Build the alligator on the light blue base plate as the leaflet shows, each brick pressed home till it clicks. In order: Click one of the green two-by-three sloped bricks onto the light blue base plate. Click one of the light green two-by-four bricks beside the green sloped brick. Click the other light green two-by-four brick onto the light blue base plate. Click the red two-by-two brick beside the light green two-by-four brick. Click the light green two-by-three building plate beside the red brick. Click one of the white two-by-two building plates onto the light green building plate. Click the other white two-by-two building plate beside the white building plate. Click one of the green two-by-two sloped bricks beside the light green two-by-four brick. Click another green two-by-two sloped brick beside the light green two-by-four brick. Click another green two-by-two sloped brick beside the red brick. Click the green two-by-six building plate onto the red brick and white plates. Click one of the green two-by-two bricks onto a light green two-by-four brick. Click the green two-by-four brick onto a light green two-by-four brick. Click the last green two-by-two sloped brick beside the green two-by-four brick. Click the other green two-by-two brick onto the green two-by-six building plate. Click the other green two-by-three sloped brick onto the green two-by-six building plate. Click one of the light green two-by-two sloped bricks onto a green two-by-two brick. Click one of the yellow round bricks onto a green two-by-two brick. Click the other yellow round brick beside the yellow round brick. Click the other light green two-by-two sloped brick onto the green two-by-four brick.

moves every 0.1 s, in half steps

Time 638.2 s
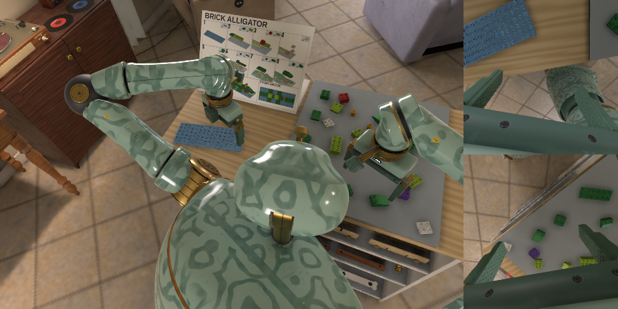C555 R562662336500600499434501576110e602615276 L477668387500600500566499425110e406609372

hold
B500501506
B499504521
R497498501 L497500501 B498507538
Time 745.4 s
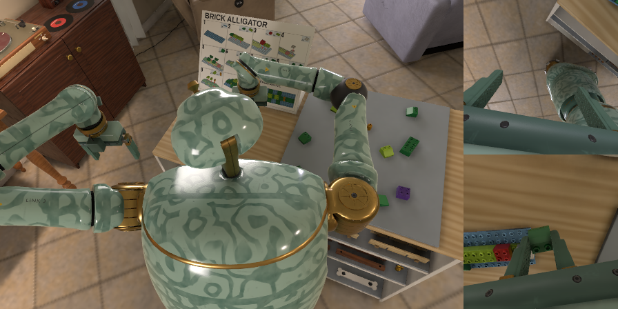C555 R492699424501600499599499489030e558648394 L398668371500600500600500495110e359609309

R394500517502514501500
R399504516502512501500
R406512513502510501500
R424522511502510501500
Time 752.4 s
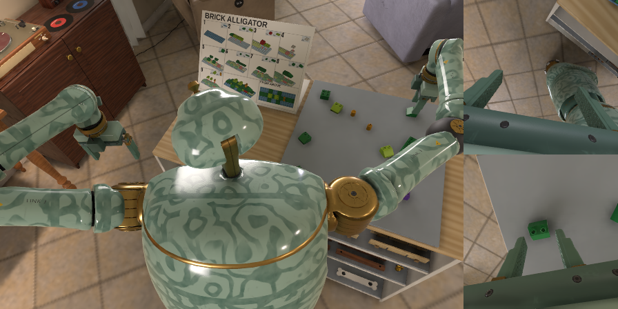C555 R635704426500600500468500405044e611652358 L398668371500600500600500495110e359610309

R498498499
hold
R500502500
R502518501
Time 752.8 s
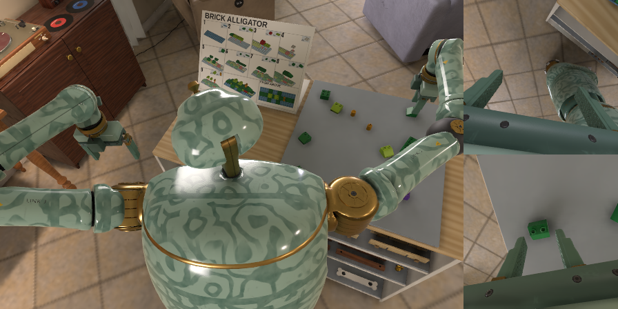C555 R635704426501600500468500405044e611652358 L398668371500600500600500495110e359610309

R501534503
R501532503
R500520500
hold
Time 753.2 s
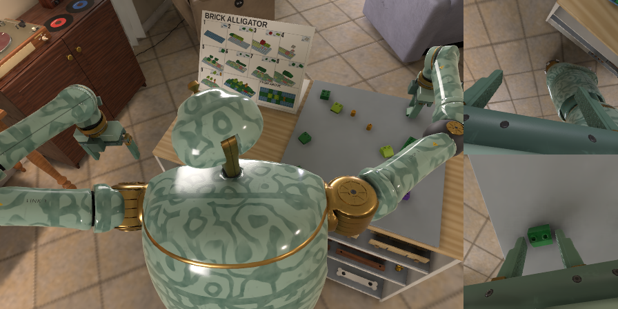C555 R635710427500600500468500405044e611655359 L398668371500600500600499495110e359610309

hold
hold
R500500500500500500460
R501500498500500500460
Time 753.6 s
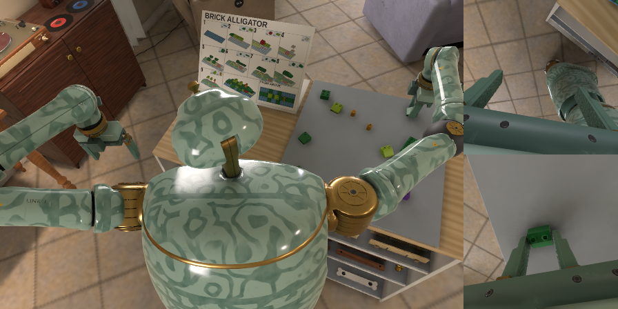C555 R635710427500600500468500405030e611655359 L398668371500600500600500495110e359610309

R501498498500500500465
hold
hold
hold
R496478499500498500500
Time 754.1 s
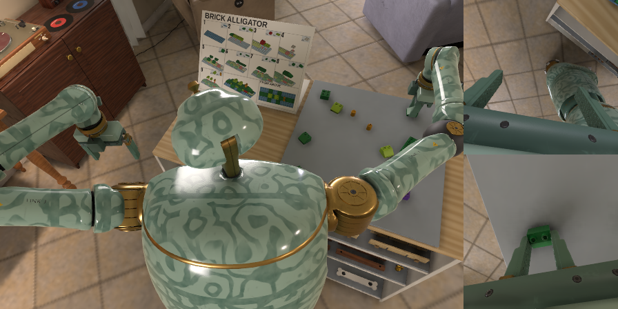C555 R635710427500600500469500405030e611655359 L398668371500600500600500495110e359610309

R488456499500496500500
R460448494500488500500
R432456490500478500500
R410470489500474500500
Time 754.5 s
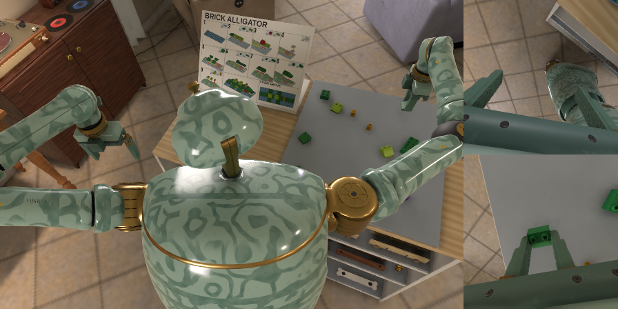C555 R625700426501600501480501402030e613652355 L398668371500600500600500495110e359610309

R396482489499472502500
R391492488499472502500
R390498487499472502500
R393500487499472502500
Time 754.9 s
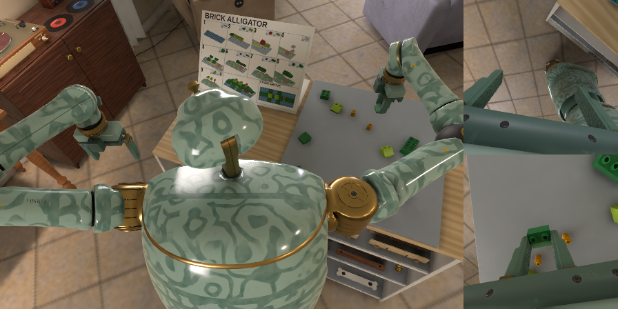C555 R601699423501600501501501400030e614652353 L398668371500600500600500495110e359610309

R391498488499470502500
R390498487499470502500
R390500487499472502500
R390500487499472502500e479496534
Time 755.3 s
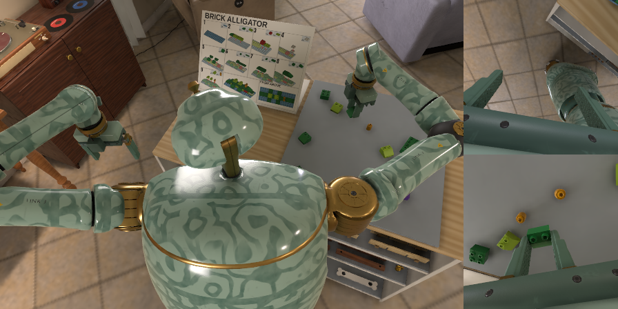C555 R578699421501600500522500402030e612653357 L398668371500600500600500495110e359610309

R390500487499470502500
R390500487499470502500
R391500488499472502500
R391500488499472502500
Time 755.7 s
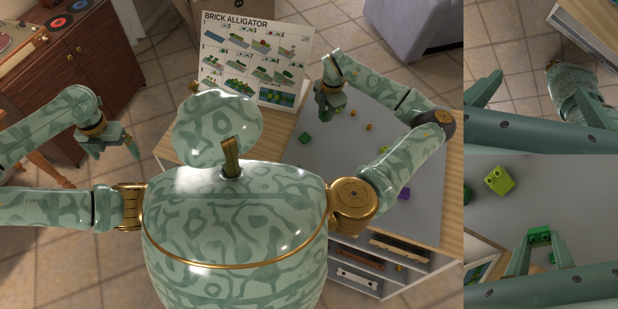C555 R554699419501600500543500410030e605652366 L398668371500600500600500495110e359609309

R391500488499472502500
R391500488500470500500
R393498487500470500500
R393498487499472502500
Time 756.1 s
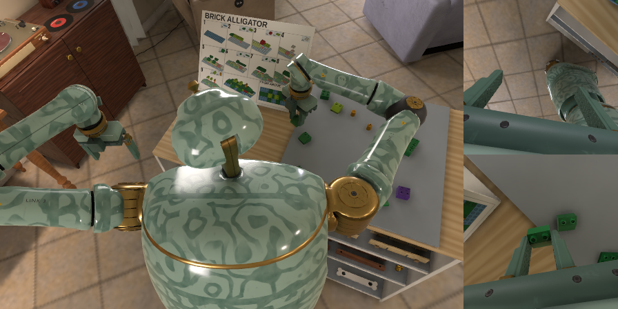C555 R531699416501600499562499421030e593652378 L398668371500600500600500495110e359609309

R394498488499472502500
R391500488502472501500
R393500487502472501500
R393498487499472502500
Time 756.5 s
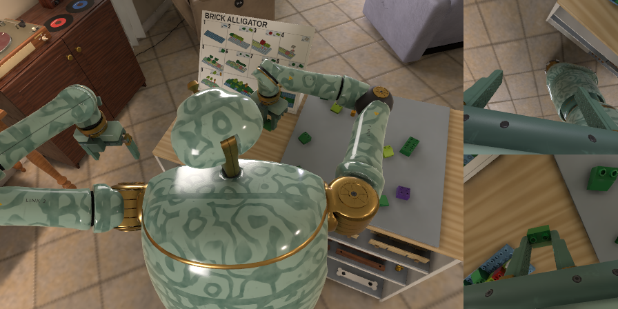C555 R507699414501600499577499436030e576652389 L398668371500600500600500495110e359609309

R394498488499472502500
R394498488502472501500
R393500487502472501500
R393500487500472500500
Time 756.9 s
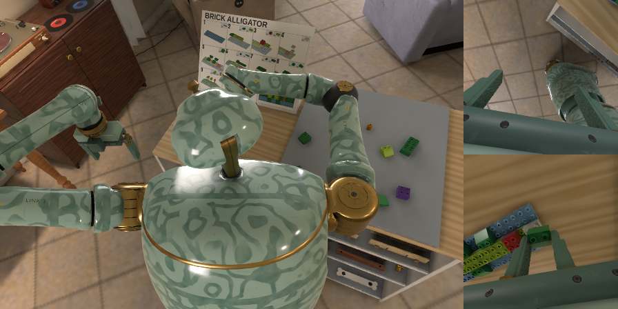C555 R484699411501600499589498454030e556650395 L398668371500600500600500495110e359609309

R394500488499472502500
R399504489501472503500
R408512490502474501500
R428522492502480501500
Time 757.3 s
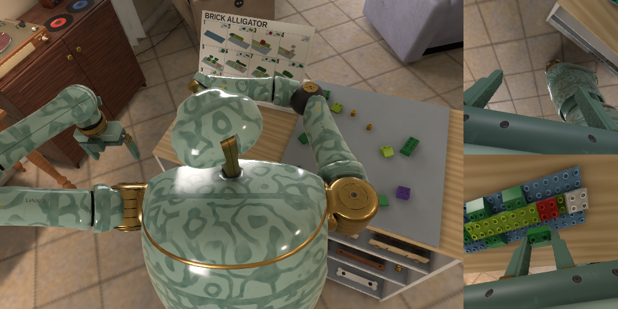C555 R463701409502600499596498473030e534649395 L398668371500600500600500495110e359609309

R450530495501486503500
R474534499
R492530502
R502518501
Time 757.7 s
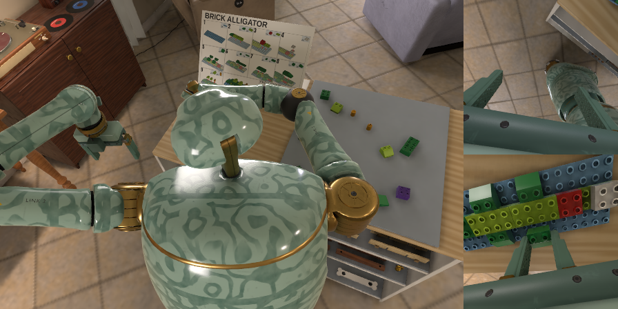C555 R458708409501600499597499477030e527653394 L398668371500600500600500495110e359609309

R503504499
hold
hold
R502506504
R503512509
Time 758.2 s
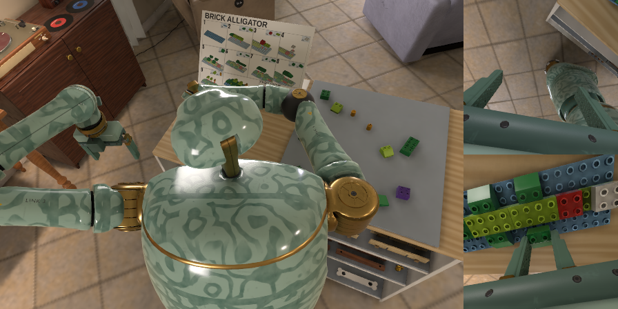C555 R458708409501600499597499477030e528654394 L398668371501600500600499495110e359609309

R503510507
R501506503
hold
R500502500
